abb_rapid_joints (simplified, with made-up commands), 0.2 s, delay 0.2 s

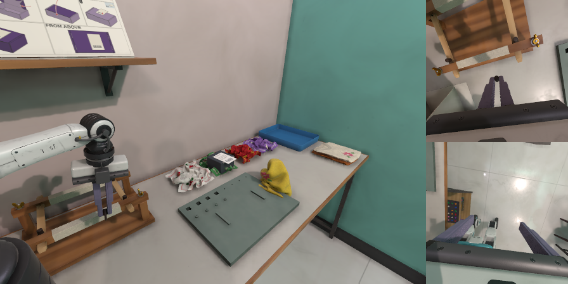R joints 135 32 -106 93 -52 98 -122, 416 -145 416, 0 0 -100, 0 -100 0, 128. L joints 94 117 -90 106 -96 100 69, 189 620 191, -12 7 -99, 98 -16 -13, 13. Torso joints 390. Base. Head 49 24. Camera 131 69 613, 60 69 -41, 75 -66 0
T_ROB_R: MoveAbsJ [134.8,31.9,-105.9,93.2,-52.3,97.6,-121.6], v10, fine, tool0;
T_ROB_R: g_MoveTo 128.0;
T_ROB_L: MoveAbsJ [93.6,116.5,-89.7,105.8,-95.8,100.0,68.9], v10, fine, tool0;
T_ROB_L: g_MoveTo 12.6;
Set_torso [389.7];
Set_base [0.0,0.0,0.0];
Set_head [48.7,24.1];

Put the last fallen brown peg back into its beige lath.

T_ROB_R: MoveAbsJ [134.9,31.9,-105.8,93.0,-52.2,97.8,-121.6], v10, fine, tool0;
T_ROB_L: MoveAbsJ [92.5,125.5,-89.5,103.4,-106.8,90.9,60.0], v300, fine, tool0;
T_ROB_L: g_MoveTo 0.0;
Set_torso [388.2];
Set_base [0.2,0.0,0.0];
